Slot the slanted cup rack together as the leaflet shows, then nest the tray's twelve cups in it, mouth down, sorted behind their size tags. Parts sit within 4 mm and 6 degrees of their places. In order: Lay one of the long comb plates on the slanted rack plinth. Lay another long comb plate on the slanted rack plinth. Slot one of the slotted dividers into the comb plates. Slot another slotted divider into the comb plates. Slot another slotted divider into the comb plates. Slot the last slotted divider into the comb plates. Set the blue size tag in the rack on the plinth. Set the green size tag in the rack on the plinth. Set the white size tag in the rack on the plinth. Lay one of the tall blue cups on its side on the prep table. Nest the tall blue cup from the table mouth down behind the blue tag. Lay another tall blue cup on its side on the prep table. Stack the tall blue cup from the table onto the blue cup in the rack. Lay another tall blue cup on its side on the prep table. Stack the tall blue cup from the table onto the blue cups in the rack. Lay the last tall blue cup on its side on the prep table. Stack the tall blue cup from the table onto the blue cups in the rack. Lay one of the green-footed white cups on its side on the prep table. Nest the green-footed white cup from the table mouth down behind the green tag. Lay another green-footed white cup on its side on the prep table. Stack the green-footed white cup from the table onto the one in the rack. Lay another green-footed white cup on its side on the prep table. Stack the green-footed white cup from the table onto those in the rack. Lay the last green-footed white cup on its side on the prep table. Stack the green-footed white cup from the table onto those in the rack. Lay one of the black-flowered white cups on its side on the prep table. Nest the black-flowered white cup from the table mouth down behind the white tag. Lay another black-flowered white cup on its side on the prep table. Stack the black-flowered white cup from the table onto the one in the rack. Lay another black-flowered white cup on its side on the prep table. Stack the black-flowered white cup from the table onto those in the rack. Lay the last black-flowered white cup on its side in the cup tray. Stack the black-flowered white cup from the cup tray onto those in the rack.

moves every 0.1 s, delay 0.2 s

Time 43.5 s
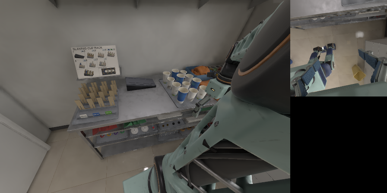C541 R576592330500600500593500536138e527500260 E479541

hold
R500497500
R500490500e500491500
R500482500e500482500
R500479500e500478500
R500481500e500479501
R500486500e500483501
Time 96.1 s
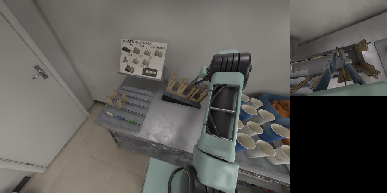C547 R606631414491591541594521472027e564539317 E517547

R501499500
R502494500
R503487499501500500500
R501477498501499500500
R496471497501498500500
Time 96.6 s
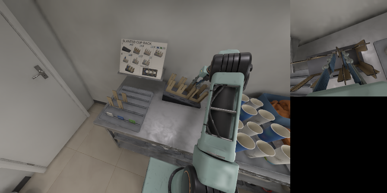C547 R607629414491591541594521472027e564538317 E517547

R481472497500494499500
R465478497500490499500
R450483496501487498500
R442487495501486498500
R438488495501484498500
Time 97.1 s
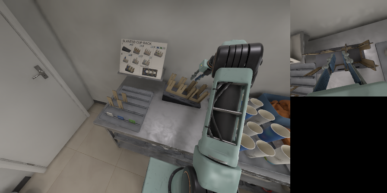C547 R597616412488590541596520483027e560531313 E517547

R439489496500484498500e476484489
R439489496500484499500e477487490
R438490495500484499500
R439493495501485498500
R439497495501485498500
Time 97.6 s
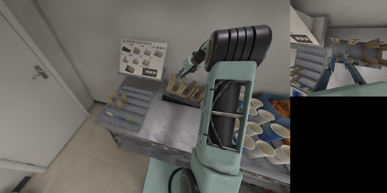C547 R564610409480590539598517512027e547520305 E517547

R438503495501484498500
R440508496501484498500
R439511495501484499500
R439511495501484499500
R439512495501484498500e480505504
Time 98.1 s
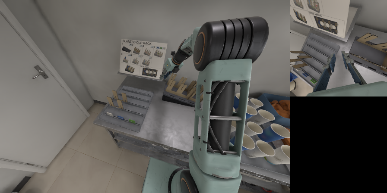C547 R531611406473590534591512540027e538516301 E517547

R439512495501485498500
R438512495501485498500
R440512496501485498500
R441512496501485498500
R439512495501484499500
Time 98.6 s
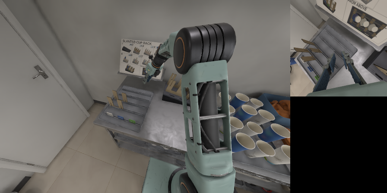C547 R498617404468591527576508564027e528519303 E517547

R439512495501484499500
R440512495502485498500
R440512495502485498500e472520509
R439511495502485498500
R443511496501486498500
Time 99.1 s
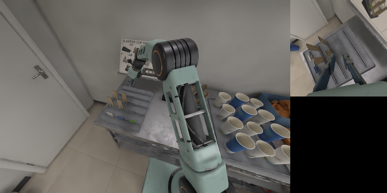C547 R465623401465592519554504584027e516527309 E517547

R448511496501487499500
R459508497501489499500
R473505498501493500500
R488502499
R497500500
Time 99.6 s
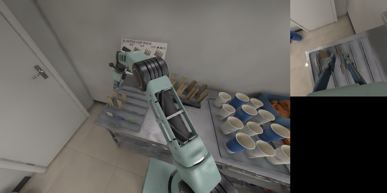C547 R438629398465593512533501594027e503541314 E517547

hold
R500500500
hold
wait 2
R501500500
hold
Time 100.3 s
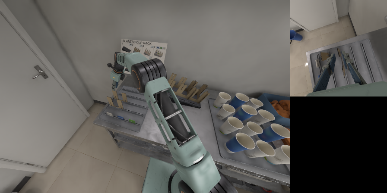C547 R436629398464592512532501595027e501543314 E517547

hold
hold
R500503500
R500507500
R500513499
R500517499
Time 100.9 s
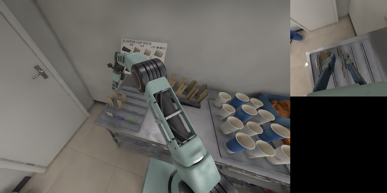C547 R437630398464592512532501595027e501543314 E517547

R500519500
R500518500
R500514500
R500509500
R500504500
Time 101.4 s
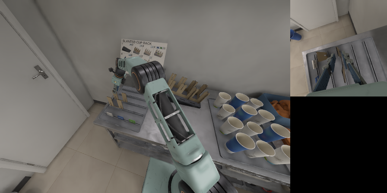C547 R437639398464592512532501595027e501545316 E517547

hold
hold
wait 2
R500500500500500500473
hold
hold
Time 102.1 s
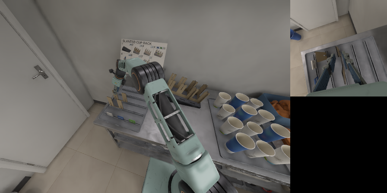C547 R437640398464592512532501595027e501546316 E517547

hold
hold
hold
hold
hold
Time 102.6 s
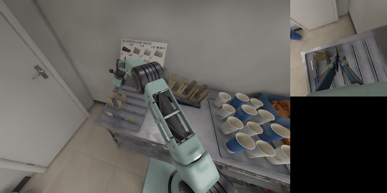C547 R437640398464592512532501595003e501546316 E517547

R500497500
R500492500
R504482501
R510473501500502500500
R522468503500506500500
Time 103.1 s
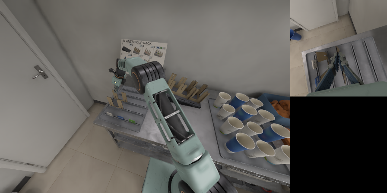C547 R437638398464592512532501595003e501546316 E517547

R538468505500511501500
R550469506499514502500e522468486
R557473507498516502500e523472486
R558475508498517502500e523475487
R560475508498517502500
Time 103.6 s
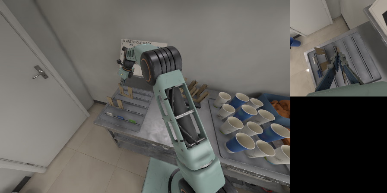C547 R455622400464592518548502588003e509532310 E517547

R560474507498516502500
R559475507498516502500
R560475508498517502500
R560475507498517502500
R560474507499517501500
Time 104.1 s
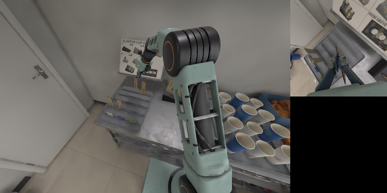C547 R487608405467591526573507568003e522520303 E517547

R560474507499517501500
R559475507498516502500
R560475508498517502500e512498498
R561475508499517502500
R558475507499517502500
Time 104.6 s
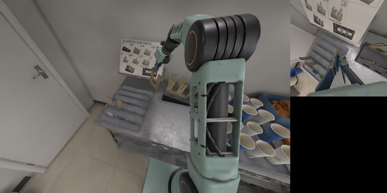C547 R520594409473590533590512541003e532515299 E517547

R560476507499517502500
R561478508499517502500
R561485508499517502500
R563492508499518502500
R563501507499518502500
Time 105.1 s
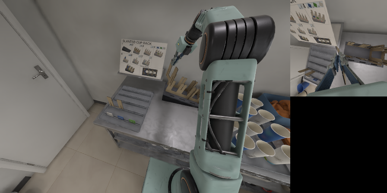C547 R552581413480590538598517511003e540516301 E517547

R563507508499518502500
R558512507499517501500
R547515506500514501500
R531514505500509501500
R515511503500505500500
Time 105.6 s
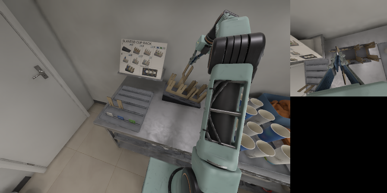C547 R585584417490591541596520479003e552525309 E517547

R505508501
R500503500
hold
hold
R500501500e496500501
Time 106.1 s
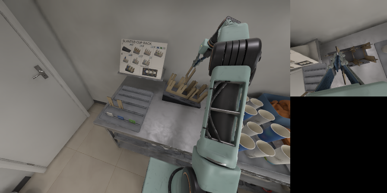C547 R591589418492591541594521473003e556528311 E517547

R499502500e495500501
R498505500e496500499
R497508500501501500500
R497511500
R496514500
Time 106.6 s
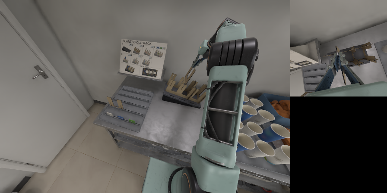C547 R591590418492591542594521472003e554528312 E517547

R496519501
R496523501
R495525502
R494526502
R494527502
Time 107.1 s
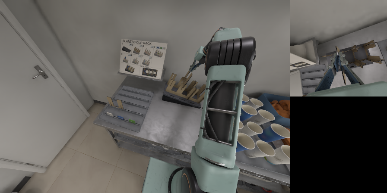C547 R589600418492590542594521472003e553527312 E517547

R494527501
R494527501
R495527501
R495524501
R496521501
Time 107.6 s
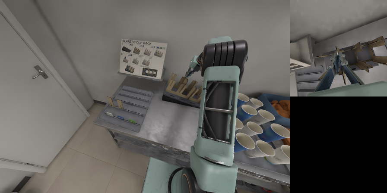C547 R586615419492590542594521472003e551530314 E517547

R497517501
R498513501
R498507501
R499504500
hold
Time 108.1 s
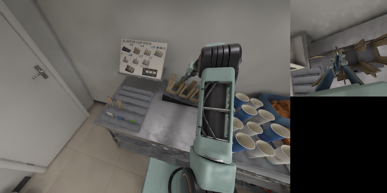C547 R584625420492590542594521472003e551532316 E517547

hold
R499503500500500500521
hold
hold
hold
hold
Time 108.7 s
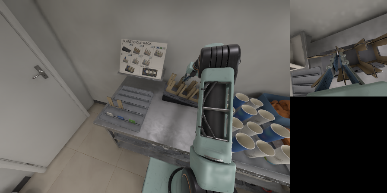C547 R584626420492591542594521472013e551533317 E517547

hold
R501497500
R502490500
R503482499500499500500
R501473497500498500500
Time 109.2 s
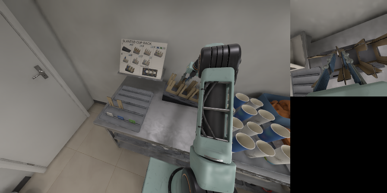C547 R584625420492590542594521472027e551533316 E517547

R490471494500496499500
R473477491500492499500e486483487
R457483489501487498500e481480484
R447488487501485498500
R441491485501483498500
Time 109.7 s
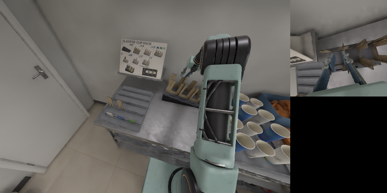C547 R577612417489590542596520481027e549527312 E517547

R439493485500483498500
R439497485500483498500
R440501486501483498500
R441506485501483498500
R440509485500483498500
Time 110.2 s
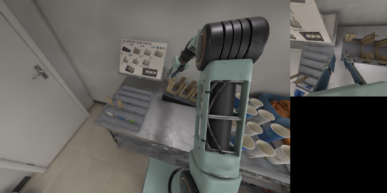C547 R545608409481590539598516511027e539517302 E517547

R440511485500483498500
R441511486501483498500e484499496
R441511485501483499500e483500497
R441511485501483499500
R440511485501483498500
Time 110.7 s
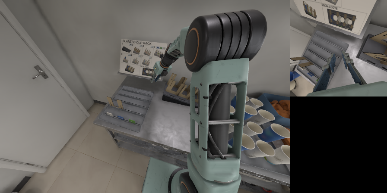C547 R513613401473590534590511542027e531514297 E517547

R441511485501484498500
R440511485501483498500
R441511485501483498500
R441511485501483498500
R440511485501484498500
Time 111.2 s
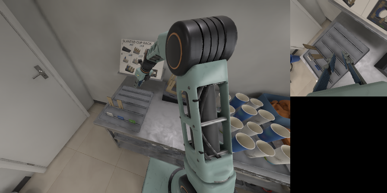C547 R481619392467591526573507568027e522516297 E517547

R441511485501484498500
R442511485501483498500
R443511485502483498500
R445511487502485498500e473518505
R453509488501487499500e476517504
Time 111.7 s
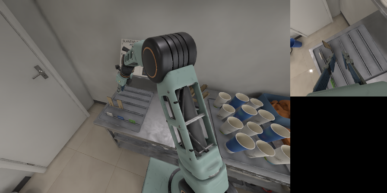C547 R449626384465592517548503588027e511522301 E517547

R468506492501491500500
R483503496501495500500
hold
R498500499
R500499500
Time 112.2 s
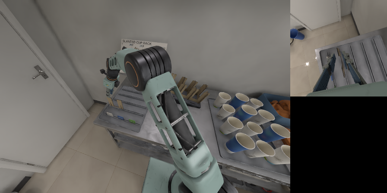C547 R430629379464593512532500595027e500530303 E517547

hold
R500502500
R500505500
R500510500
R499515500
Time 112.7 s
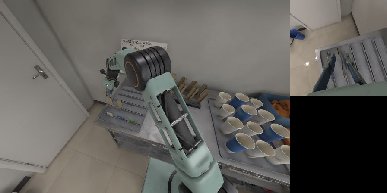C547 R430630379464593512532500595027e500530303 E517547

R499519500
R500519500
R501516500
R500510500
R500506500
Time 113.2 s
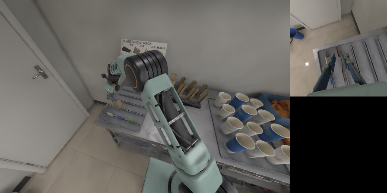C547 R430638379464593512532500595027e499533305 E517547

hold
hold
R500500500
hold
R500500500499500500473
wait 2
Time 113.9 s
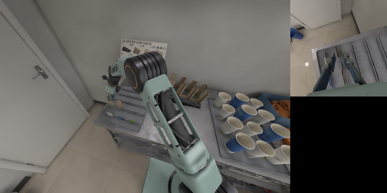C547 R430641379464593512532500595027e499534306 E517547

hold
hold
hold
hold
hold
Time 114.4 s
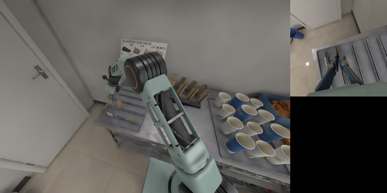C547 R430641379464593512532501595003e499535306 E517547

R500497500
R500492500
R503484501
R507475502500502501500
R518470506500506501500
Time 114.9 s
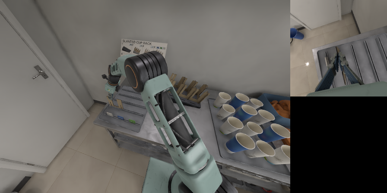C547 R430638379464593512532501595003e499534306 E517547

R533469511500511501500
R545474513498514502500
R552476517498516502500
R554479518498516502500
R554479518499517502500e518485491
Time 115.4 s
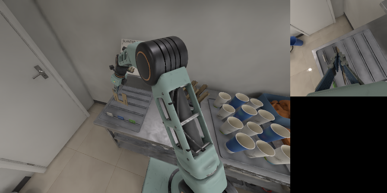C547 R446623384464592517548503587003e507524301 E517547

R555479518499517502500e516487491
R555478518498517502500
R555479518498517502500
R555479518499517502500
R554478517499517502500
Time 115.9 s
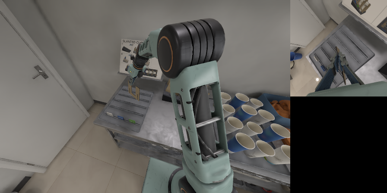C547 R475612394466591525573508568003e518516297 E517547

R555478518499518501500
R555478518498518501500
R555479518498517502500
R554479518499517502500
R555479518500517502500
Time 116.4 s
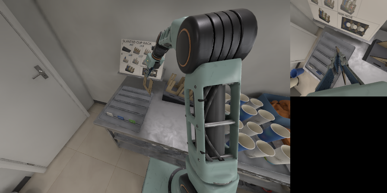C547 R505600404473590533591512541003e527513296 E517547

R554479517499517502500
R554479517499518502500
R555478518499518502500e509509512
R555478517499517502500
R555481518499517502500
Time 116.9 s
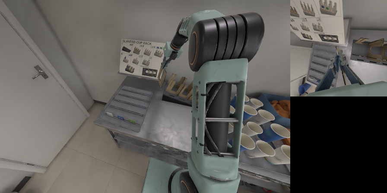C547 R534589413481590539598517509003e534515299 E517547

R556485518500518502500
R551492517500516502500
R541500514500513501500
R527506510500510501500
R513508505500505500500
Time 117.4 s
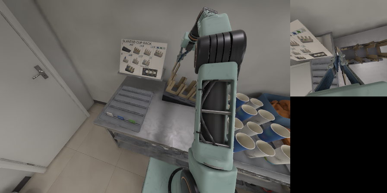C547 R563581423489590541595521479003e542524309 E517547

R504506502
hold
R500501500500501500500
hold
hold
